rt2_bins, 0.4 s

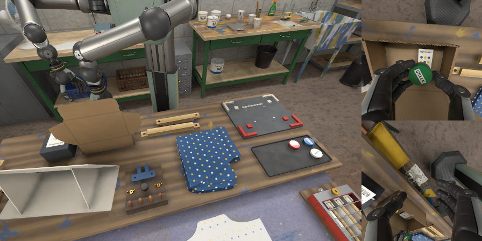R 416 -295 148, 0 18 -98, -100 0 0, 62, tips 0 -41 145, 23 39 147, 0 39 147, -23 39 147. L 509 -39 135, 0 0 -100, -49 87 0, 42, tips 0 28 145, 23 -23 145, 0 -31 147, -23 -23 145. Base. Camera 1009 474 717, -68 -20 -71, -27 96 -1

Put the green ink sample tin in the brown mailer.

0 128 128 128 128 128 128 130 128 128 128 128 128 128 128 128 128 128 128 128 148 91 104 128 127 130 201 128 128 128 128 128 128 128 128 128 128 128 128 128 128 128
